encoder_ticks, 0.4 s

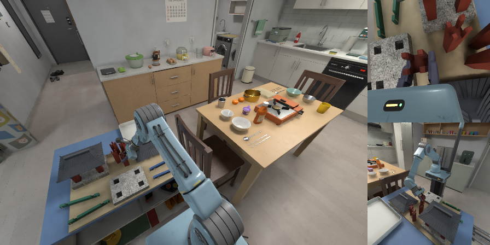R joints -7 62 -3 87 58 68 19, 637 208 106, 2 80 -59, 100 -3 0, 27. Torso joints 543. Base. Camera 13 141 809, 66 -39 -65, -51 -86 0
1968,2756,2016,3040,2709,2818,2261,27,543,0,0,2048

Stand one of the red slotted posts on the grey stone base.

1937,2664,2052,3231,2820,2742,2176,1,543,0,0,2048
